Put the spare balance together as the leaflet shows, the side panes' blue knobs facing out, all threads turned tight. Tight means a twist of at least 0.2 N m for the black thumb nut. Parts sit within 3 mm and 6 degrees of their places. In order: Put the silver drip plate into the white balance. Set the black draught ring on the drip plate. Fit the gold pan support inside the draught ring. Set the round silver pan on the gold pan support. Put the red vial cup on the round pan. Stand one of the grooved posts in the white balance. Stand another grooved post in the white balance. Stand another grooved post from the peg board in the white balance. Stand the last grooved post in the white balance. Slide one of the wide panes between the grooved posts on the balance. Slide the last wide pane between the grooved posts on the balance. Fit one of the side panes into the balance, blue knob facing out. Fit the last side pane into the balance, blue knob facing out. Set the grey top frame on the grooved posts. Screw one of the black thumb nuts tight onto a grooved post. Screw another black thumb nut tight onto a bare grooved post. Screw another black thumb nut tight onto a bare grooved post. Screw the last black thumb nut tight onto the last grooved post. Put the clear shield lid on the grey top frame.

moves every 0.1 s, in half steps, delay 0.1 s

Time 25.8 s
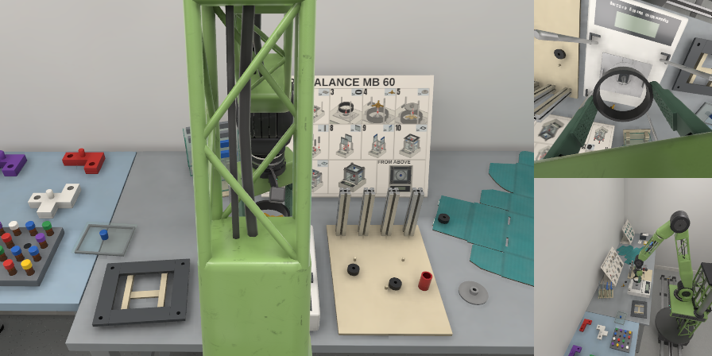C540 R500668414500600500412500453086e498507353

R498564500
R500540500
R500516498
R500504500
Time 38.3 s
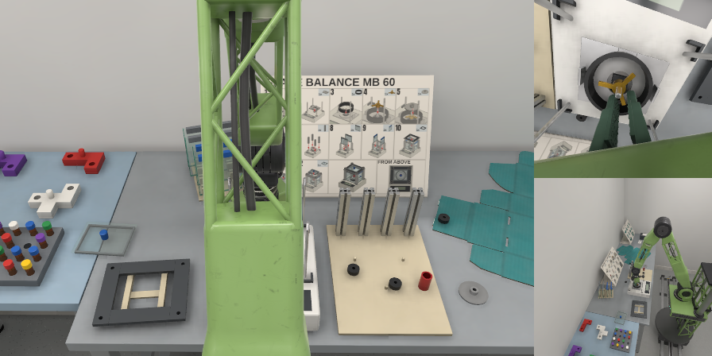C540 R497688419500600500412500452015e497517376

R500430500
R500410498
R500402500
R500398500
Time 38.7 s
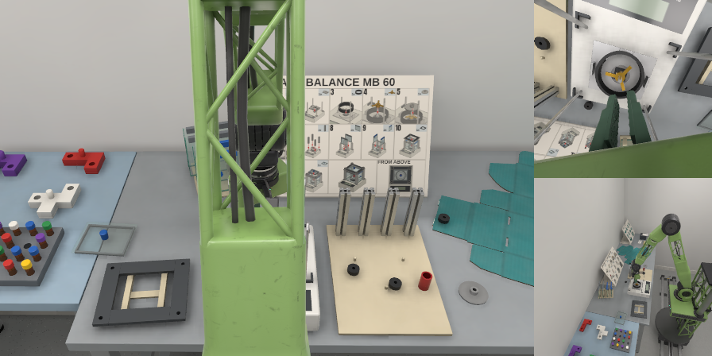C540 R497673419500600500412500452015e497510361

R500398500
R500406500
R500420500
R500444500
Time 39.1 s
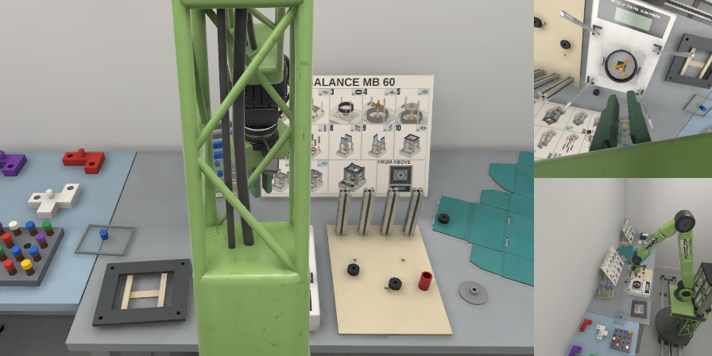C540 R497650419500600500412500452015e497502338

R500466502
R500486502
R500496500
hold
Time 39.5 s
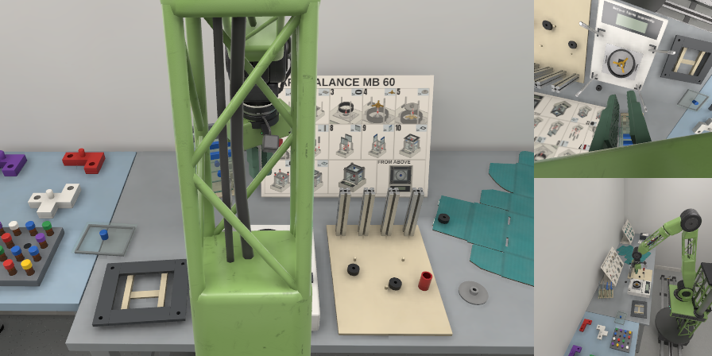C540 R497643419500600500412500452015e497501334

hold
B500501497
B501506488
B501512475
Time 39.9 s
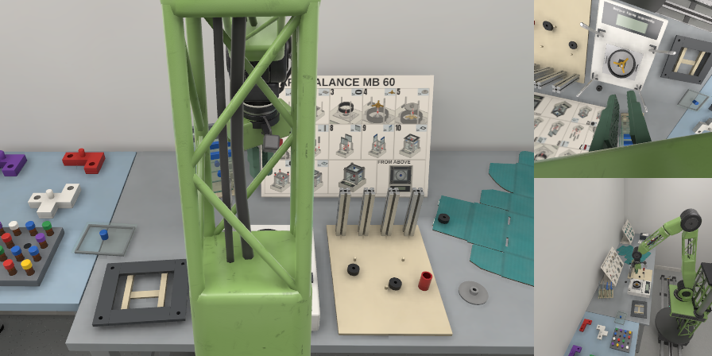C540 R498643419500600500412500453015e497501335

B500519461
B499525449
B499531439
B498535432
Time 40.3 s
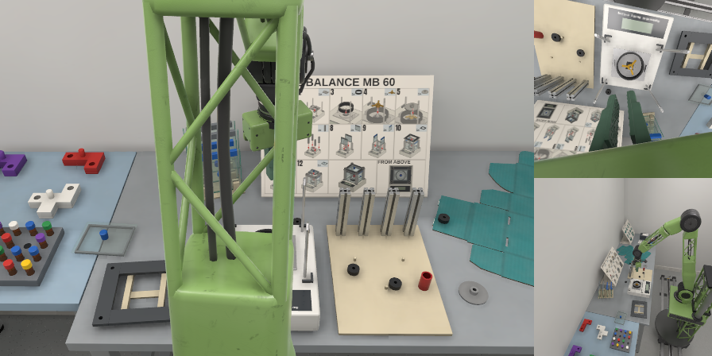C540 R508643417500600500406500466015e495501334

B495537426
B493538423
B491537423
R500500502500500500500 B489536426
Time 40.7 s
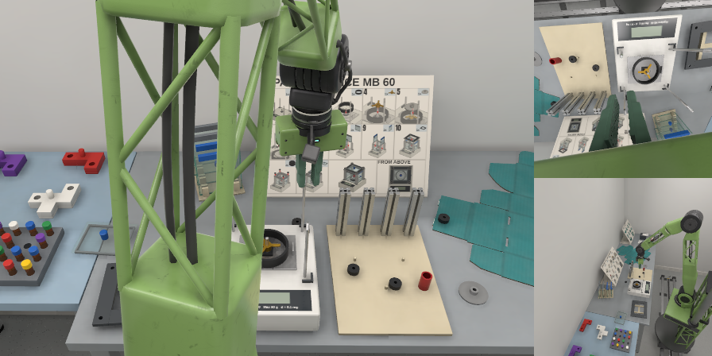C540 R520643411500600500401500485015e491501332

B488533430
B488529437
B489524446
B490518457
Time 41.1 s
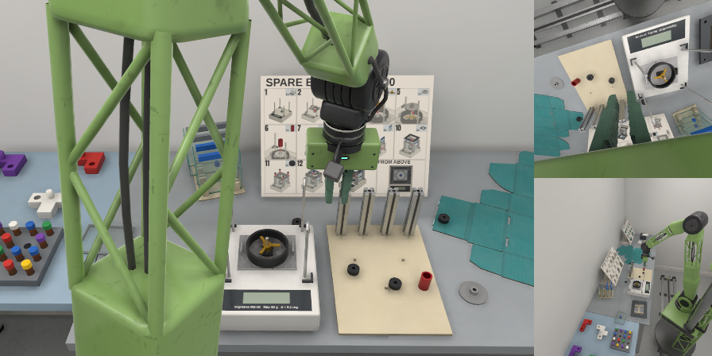C540 R531643399500600500400500505015e487501328

B492512469
B496507483
hold
hold
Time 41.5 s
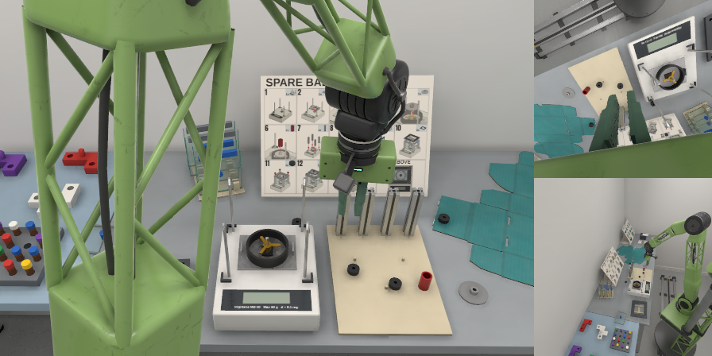C540 R534643393500600500401500513015e485501325

hold
hold
hold
hold
R506498501500500500511
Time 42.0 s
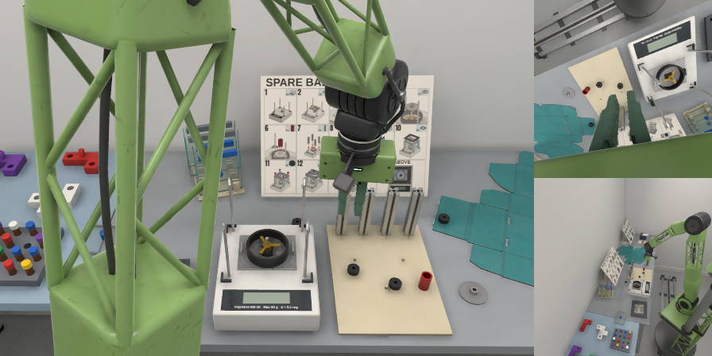C540 R534643393500600500401500513015e485501325

R516498500500498500500
R538518501
R556540504500498500500
R572558504500496500500
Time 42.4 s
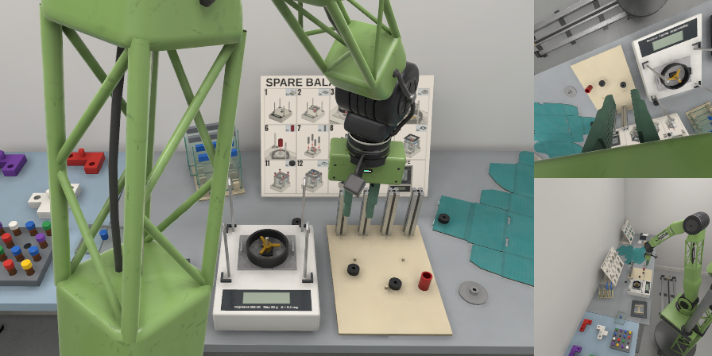C540 R540646393500600500401500512026e487502327

R578562503
R582564504500496500500
R584566506
R584564504500496498500
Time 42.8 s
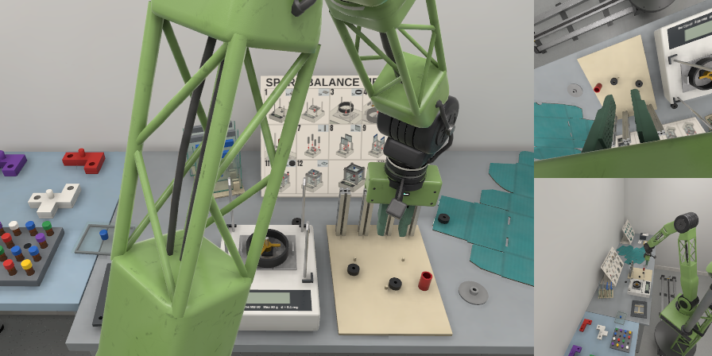C540 R557659395499600500400499509026e503508338

R582564504500496498500
R582564506500496498500
R582566506
R582564506500496498500
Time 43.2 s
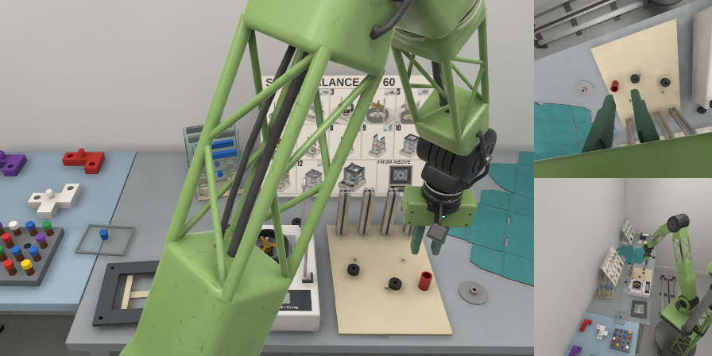C540 R574673396499600500400500506026e520517348

R582564504500496500500
R584564504500496500500
R582564504500496498500
R574558502500496498500
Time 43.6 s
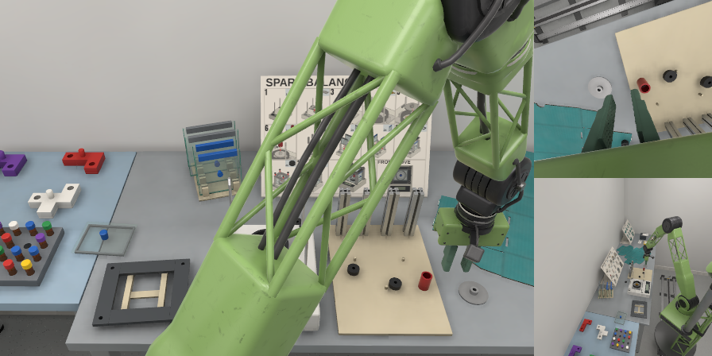C540 R592687397499600499400499503026e538528355

R564552503
R546538503
R528522502500498498500
R514508502
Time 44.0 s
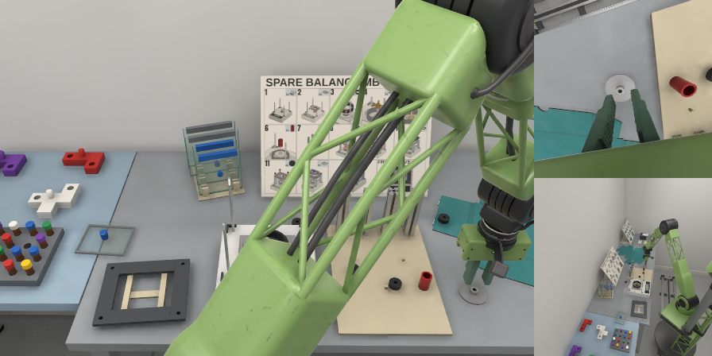C540 R604696398499600499400499502026e551538359

hold
hold
hold
hold
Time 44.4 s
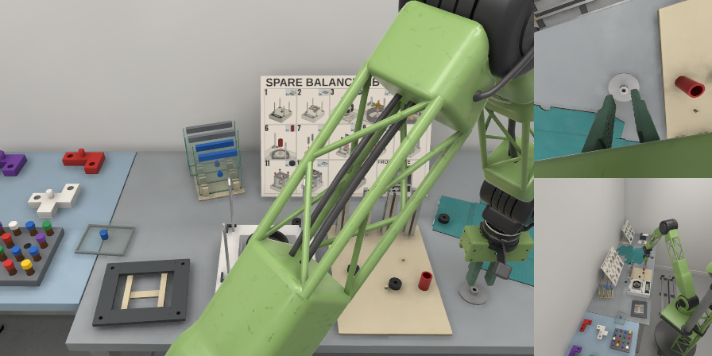C540 R605697398500600500400500501026e552539359

R500508500
R498516500
R498530502
R498538502
R500534502
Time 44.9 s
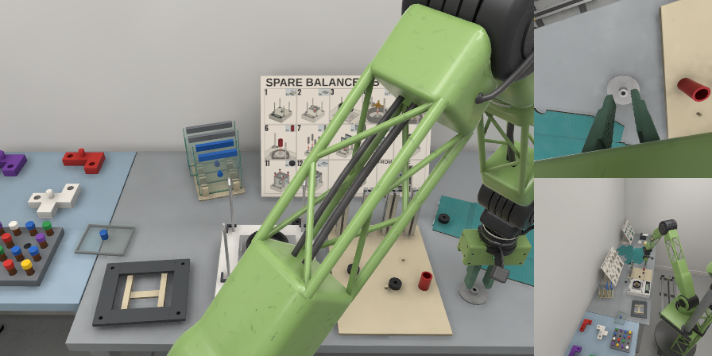C540 R605702398500600500400500501026e555542362

R500522500
R500510500
hold
hold
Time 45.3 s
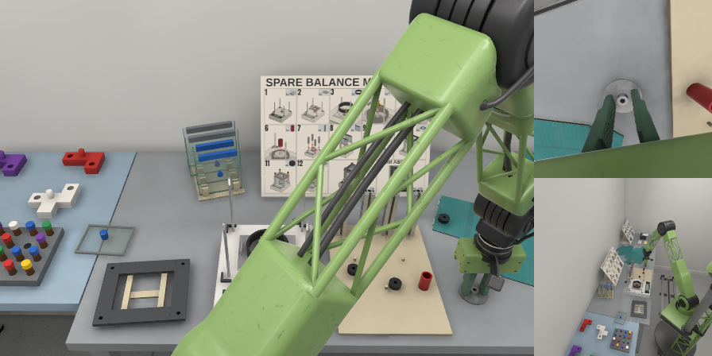C540 R605706398500600500400500501026e556544363

R500498500502500500482
R500500500
hold
hold
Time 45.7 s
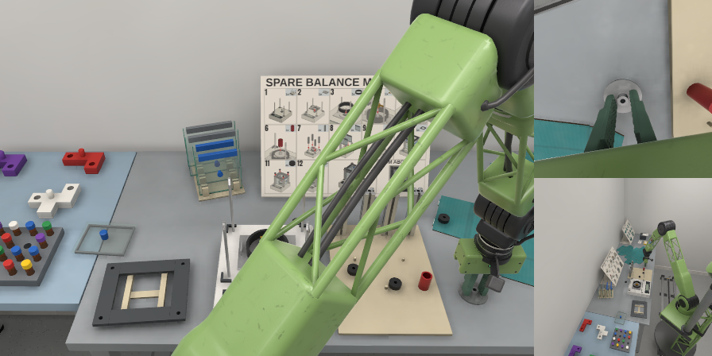C540 R605706398500600500400500501017e557544363

hold
hold
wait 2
R500486500
R498470500
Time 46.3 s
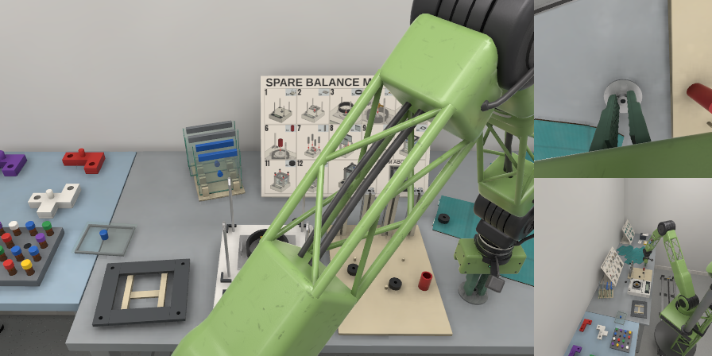C540 R605706398500600500400500501015e557544363

R492442501
R481424503
R451424507
R419440513
